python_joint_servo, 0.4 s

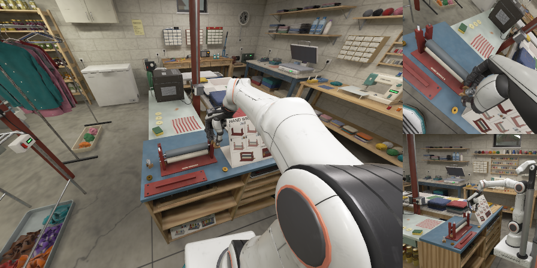R joints 8 -8 108 -4 67 -51, 528 -8 226, -18 -5 -98, 93 32 -19, 26, tips 21 41 176, 33 89 178, 9 88 178, -15 60 80, -31 59 72. Torso joints 457. Base. Camera 26 143 676, 78 -13 -62, -16 -99 0
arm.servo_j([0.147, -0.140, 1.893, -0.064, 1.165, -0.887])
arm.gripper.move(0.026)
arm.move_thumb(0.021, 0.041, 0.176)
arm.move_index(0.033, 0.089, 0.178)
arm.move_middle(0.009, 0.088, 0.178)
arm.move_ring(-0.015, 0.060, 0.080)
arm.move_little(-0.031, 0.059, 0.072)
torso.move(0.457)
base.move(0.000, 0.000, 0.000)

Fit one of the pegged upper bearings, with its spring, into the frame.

arm.servo_j([0.040, -0.125, 1.840, -0.386, 1.133, -0.132])
arm.gripper.move(0.011)
arm.move_thumb(0.022, 0.051, 0.174)
arm.move_index(0.033, 0.085, 0.177)
arm.move_middle(0.009, 0.083, 0.176)
arm.move_ring(-0.015, 0.061, 0.079)
arm.move_little(-0.030, 0.059, 0.072)
